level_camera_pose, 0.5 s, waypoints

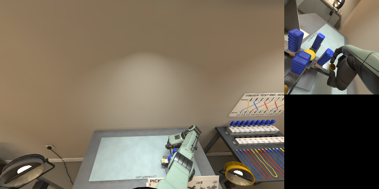R 262 899 436, -1 100 0, -100 -1 9, 13, tips 17 34 128, 30 79 131, 8 54 89, -13 49 79. Base. Camera 1010, 0 60 80, 100 0 0
R565725359499600500400499509013t500500500i500500500m500500500r500500500 B500500500

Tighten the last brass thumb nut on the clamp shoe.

R565725359499600500400499509000t495511499i504488498m500500501r500500499
